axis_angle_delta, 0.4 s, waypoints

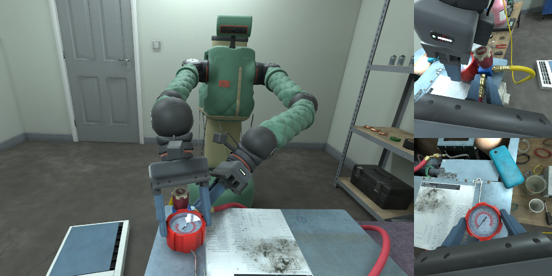R 1204 -204 37, 50 18 -85, 34 -94 0, 75. L 1130 -176 25, 49 -68 -55, -85 -25 -46, 14. Camera 1543 -184 336, -94 3 -34, 2 100 4

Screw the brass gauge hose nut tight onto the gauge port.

right position: 0.0 0.0 0.0; rotation: 0.42 0.14 -0.90 0.4; gripper: 6.5
left position: -0.1 -0.1 -0.2; rotation: 0.34 -0.94 -0.07 7.8; gripper: 0.0
